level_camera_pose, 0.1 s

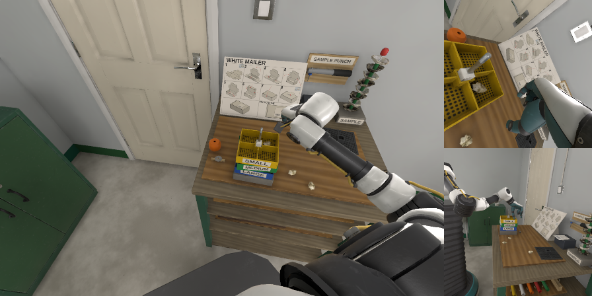R 250 507 526, 26 96 14, -31 -5 95, 38, tips 15 10 125, 15 84 126, 6 43 74, -10 40 66, -21 39 59. Base. Head -24 49. Camera 694, 0 76 65, 100 0 0
R562627382526596514469495595038t500500500i500500500m500500500r500500500l500500500 B500500500 E500500

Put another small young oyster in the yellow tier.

R568635377536592515474495596038l500501499
